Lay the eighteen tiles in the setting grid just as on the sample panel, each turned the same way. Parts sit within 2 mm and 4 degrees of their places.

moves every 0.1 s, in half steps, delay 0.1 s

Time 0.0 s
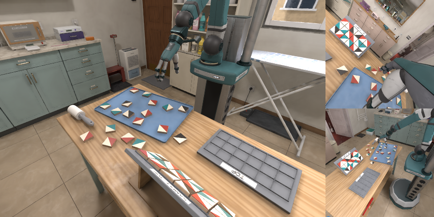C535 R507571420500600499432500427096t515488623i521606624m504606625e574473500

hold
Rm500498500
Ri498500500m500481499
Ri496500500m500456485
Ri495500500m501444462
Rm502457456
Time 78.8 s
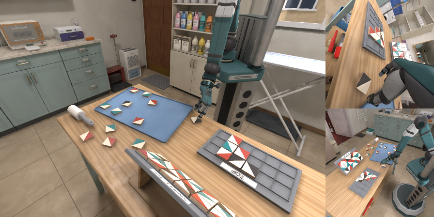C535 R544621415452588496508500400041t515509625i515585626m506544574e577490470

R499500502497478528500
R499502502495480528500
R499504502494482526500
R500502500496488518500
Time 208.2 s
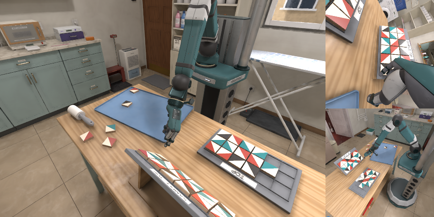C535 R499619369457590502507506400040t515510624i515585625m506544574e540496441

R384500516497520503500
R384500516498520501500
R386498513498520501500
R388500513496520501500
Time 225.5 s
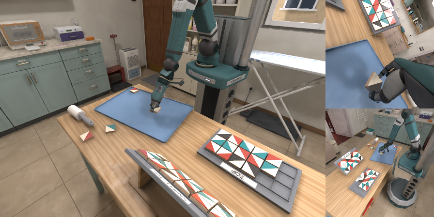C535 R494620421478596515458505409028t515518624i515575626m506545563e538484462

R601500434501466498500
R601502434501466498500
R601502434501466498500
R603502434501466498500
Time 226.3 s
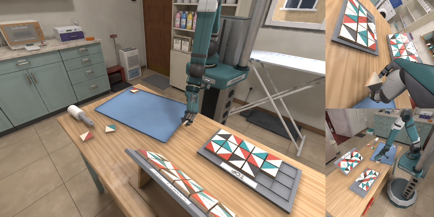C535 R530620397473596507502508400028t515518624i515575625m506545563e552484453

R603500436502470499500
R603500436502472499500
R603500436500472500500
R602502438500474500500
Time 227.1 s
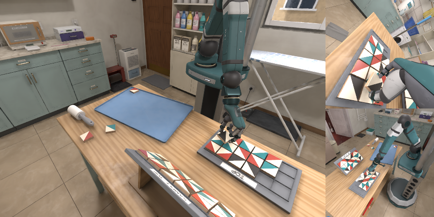C535 R570620370471596499541512410028t515518624i515575625m506545563e568490441

R600502441500480500500
R600500441500480500500
R600500439500482500500
R600500439500482500500
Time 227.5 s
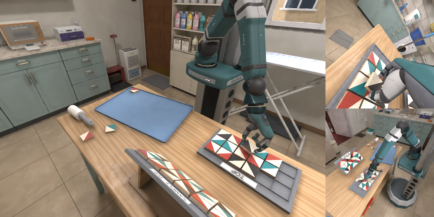C535 R590620357471596497554513417028t515518624i515575625m506545563e577496435

R598500441501484502500
R595502444502484501500t500511498i501489498
R582512452500488500500
R564520460500490500500
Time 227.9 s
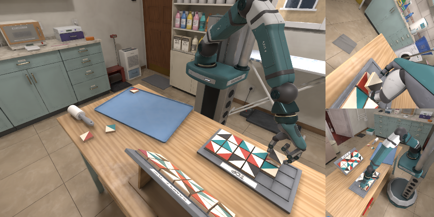C535 R612620342471595495565516425028t515517624i515575625m506545563e588508427

R538514478t500513498i501488498
Rt500514498i501487498
Rt500515498i501486498
R501500502i502486498
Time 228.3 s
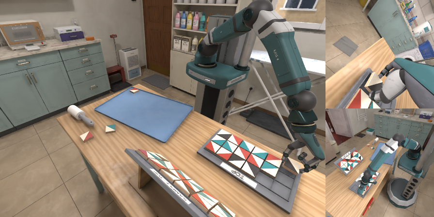C535 R619623338471595494567516427028t515517624i515575625m506545563e590512425

Rt501513498i502487498
Rt501511498i502488498
Rt501509498i501490498
Ri501491499
Rt500510499
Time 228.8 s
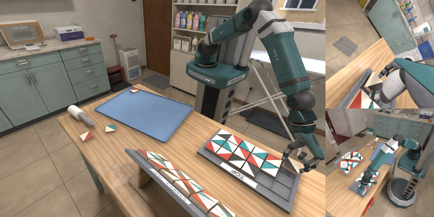C535 R619623338471595494567516427028t515517624i516575626m506545563e590512425

Rt501514498i501488498
Rt501516498i501484497
R497502497500502500500i501485497
R495506495t501514498i501486497
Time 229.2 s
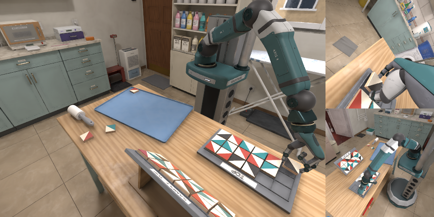C535 R619623338471595494567516427027t515518624i515575626m506545563e590512425

R495512497500502500500t500512498i501488498
R498514499t500510498i501490498
R500512500t500509499i501491499
R500510500t501509499
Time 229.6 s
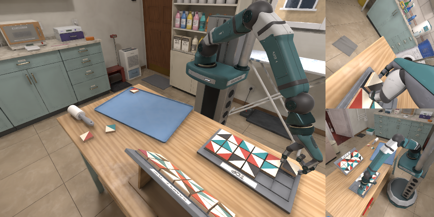C535 R618626338471596494566516427028t515517624i515575625m506545563e590514424

Rt501511499i501490499
Rt501509499i501492499
Rt500503500i500498500
R500498500t500499500i500501500
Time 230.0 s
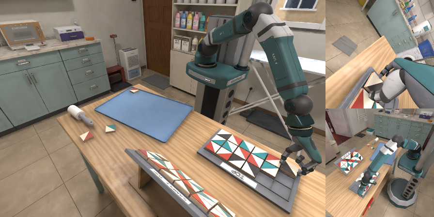C535 R618627338471596494566515427028t515517625i515575626m506545563e590514423

R500496500t500497500i500504500
R500496500t500493500i500506500
Rt500493500i500507500m500499505
Rm500499506
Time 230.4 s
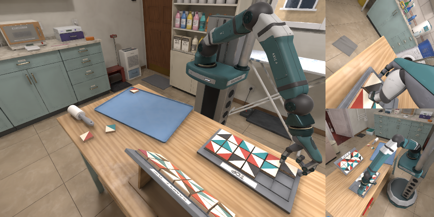C535 R618626338471596494566515427032t515515625i515578626m506545563e590514424

Rt500498500m500500507
Rm500500506
R496494501t500498500i500502500m500500505
R483474506499506498500m500499504
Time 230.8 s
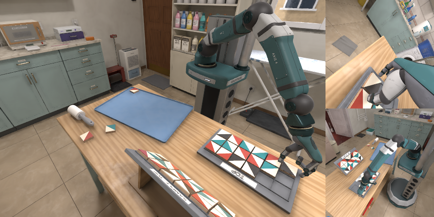C535 R618626338471596494566515427038t515510625i515583626m506544570e590514424

R464456512501512496500t500499500
R434462524503520495500m500500501
R409478530504526493500
R395492534504530493500
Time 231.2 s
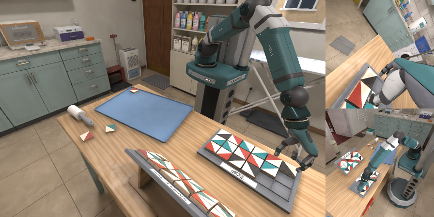C535 R611619340473596497560514421040t515509625i515585626m506543574e586507427

R393498534502532493500
R391500535502534491500
R389500533502534491500
R389500533502534493500
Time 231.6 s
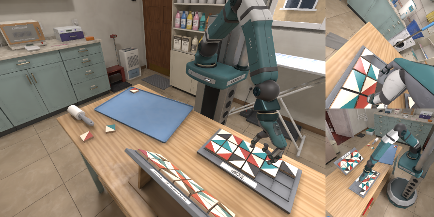C535 R589618348479598504541512409040t515509625i515585626m506544574e576500431

R389498535500536492500
R389500535500536492500
R389500535500536492500
R389500535500536492500
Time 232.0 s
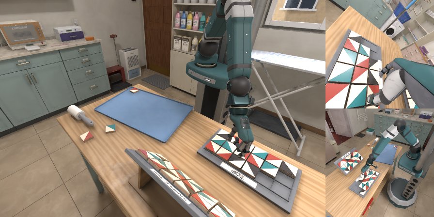C535 R567618356487599508516510402040t515509625i515585626m506544574e566495435

R390500537498536492500
R392498537498536494500
R391498535498536494500
R392500537496536493500
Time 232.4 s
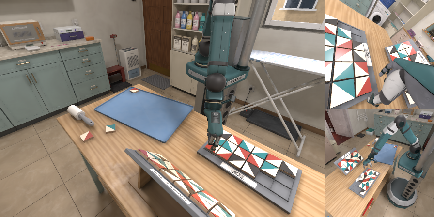C535 R545618363496599510490509401040t515509625i515585626m506544574e557493439

R390500537496538493500
R390500539497538495500
R390500537495536495500
R390500539495536495500
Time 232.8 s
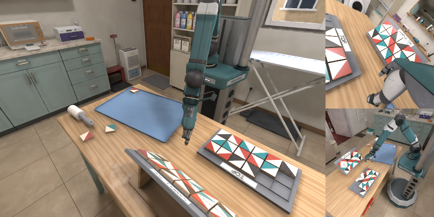C535 R524618371504600507463508407040t515509625i515585626m506544574e547492443

R391500541495536495500
R389500541493536496500
R389500541493536496500
R389500541493534496500
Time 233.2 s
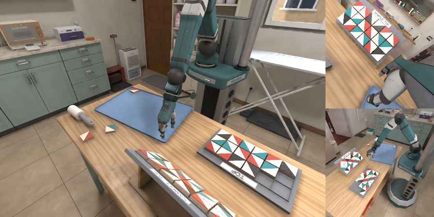C535 R502618379509600501440506420040t515509625i515585626m506544574e538492447

R391500541493534498500
R391500541493532498500
R391500543493532498500
R391500543491532498500
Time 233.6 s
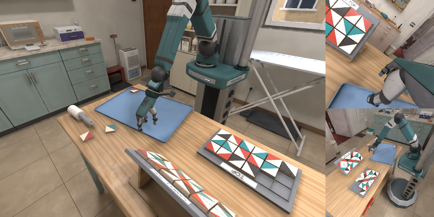C535 R477618387511599492420504440040t515509625i515585626m506544574e527496451

R391500543492530500500
R393502542492528500500
R393502542492528500500
R393502542492528500500
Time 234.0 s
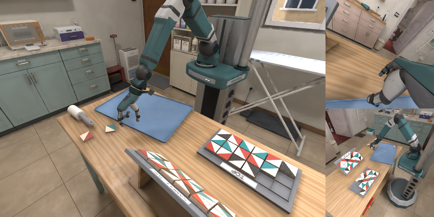C535 R455618396510598484409502459040t515509625i515585626m506544574e517500455

R397502541492526500500
R408508536492522502500
R428514531494518502500
R459510519496510501500
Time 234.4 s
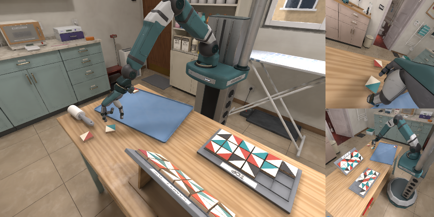C535 R436619402507597477403501475040t515509625i515585626m506544574e511505457

R486504508
hold
hold
hold
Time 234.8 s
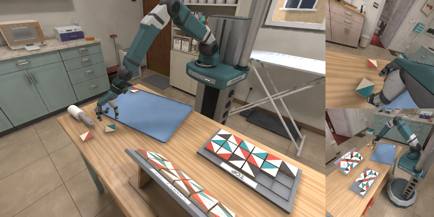C535 R431621404505597475402500479040t515509625i515585626m506544574e508507458

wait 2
R502508491500498500500
R504520482502496499500
R505532478502494499500
R505540478502494501500
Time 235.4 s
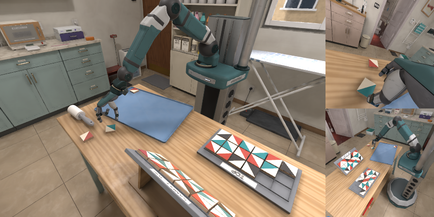C535 R431622403506597476403500478040t515509625i515585626m506544574e507509457

R505540486
R502534493t500503500i500497500
R499522498t501508500i501492500m500500499
Rt500503500i500497500m500500501
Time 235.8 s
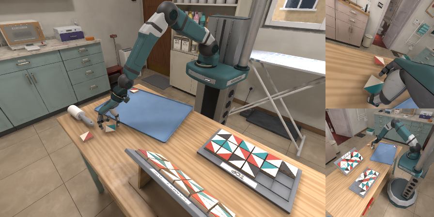C535 R432631400506597477403500475040t515509625i515584626m506544574e505514454

R501502502498502501500t500503500i500495500
R501500502498504499500t500503499i500494499m500500501
Rt501517498i501481497m500500497
Rt500503500i500499500m500500499
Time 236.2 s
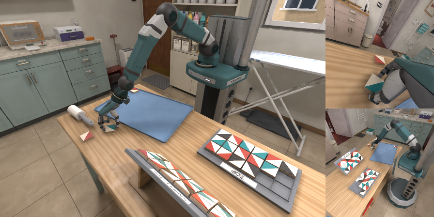C535 R432632400506597476403500476031t515515625i515577626m506544575e504515454

Rt500505500i500496500
Rt501510498i501490498m500500497
R500500500498502501500t501508499i501491499
R501500502492510500500t500507499
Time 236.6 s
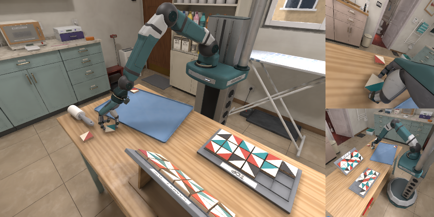C535 R432632400506597476403500476028t515516624i515575625m506544572e504515454

R501500504485518498500t500505500i500494500m500500497
R501502504481522497500t500504500i500496500m500500497
R501502504479524497500t500503500
R501502504477522498500i500497500m500500501
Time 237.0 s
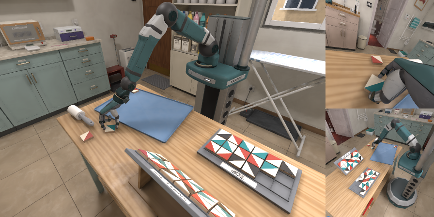C535 R432632400504593464401500489029t515516624i515575626m506544568e504515454

R502502506477522498500t500502500
R502504506475522500500i500498500m500500503
R503504505475520500500i500498499
R503504503476518502500m500500502
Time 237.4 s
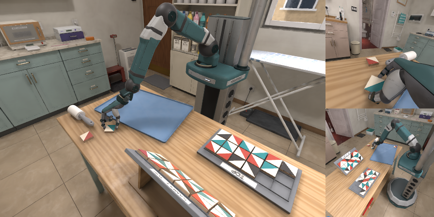C535 R432632400497585448400500506029t515515625i515575626m506544570e504515454

R503504503474518503500m500500502
R501504504474518503500
R501502504476514504500t501502500
R501502502485508504500m500500501
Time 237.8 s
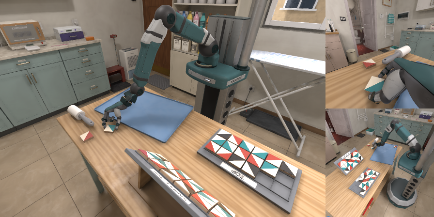C535 R432632401488574434402500519029t515515625i515575625m506544572e503517454

Rt500501500i500499500
hold
R500498500t500499500i500501500m500500499
R500496500t500497500i500503500
R500492500t500495500i500505500
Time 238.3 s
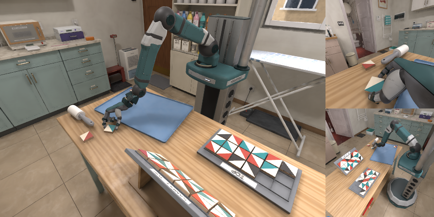C535 R432632401485571431402500521030t515515625i515576625m506544572e502519454

R500482500504498499500t500493500i500508500m500500501
R499474498510496497500t500496500m500500502
R499476498518490497500
R497484497528482497500
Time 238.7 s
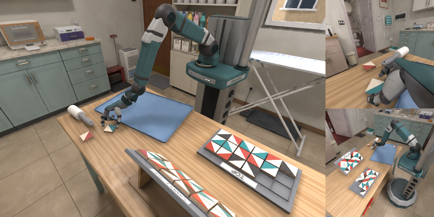C535 R432629401487573433402500519040t515509625i515583625m506543573e504515455

R497488495532478496500m500500501
R497490495530478496500
R497490495529476499500
R498490494529474501500t500501500
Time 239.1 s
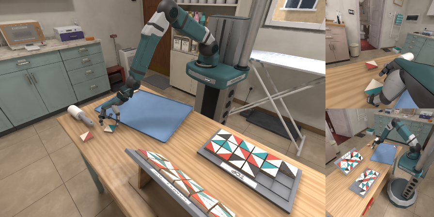C535 R432626400497586448400500505041t515508625i515585625m506543574e506512456

R498492494527474501500
R499492496525472502500
R499494496526472504500
R499494496524470506500
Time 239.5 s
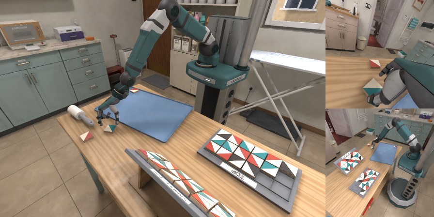C535 R432625400505595470401500483040t515509625i515585625m506543574e507510455

R498494494522470507500
R500494494522470507500
R501494496520470507500
R501496496519470509500
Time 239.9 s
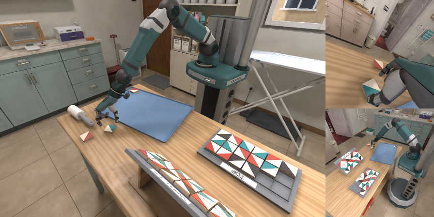C535 R432624400505599486407500464040t515509625i515585625m506543574e507511455

R501496496520470511500
R503496495520468511500
R503494495518470512500
R501494498516470512500
